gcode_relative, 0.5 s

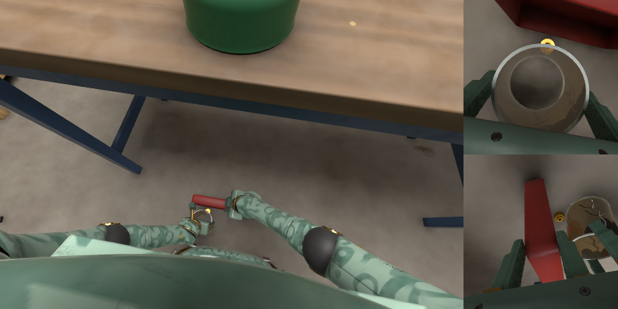R 376 41 167, 2 40 -92, -100 -1 -3, 39. L 285 153 104, 20 -5 -98, 0 -100 5, 103. Base. Head 10 69. Camera 298 10 1008, 36 6 -93, 17 -99 0

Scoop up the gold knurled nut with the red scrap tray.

T1 G91 G1 X0.0 Y0.0 Z0.0 A0.0 B0.0 C0.0 S26.3
T2 G91 G1 X-0.9 Y-0.1 Z-4.1 A0.0 B0.0 C0.0 S93.5
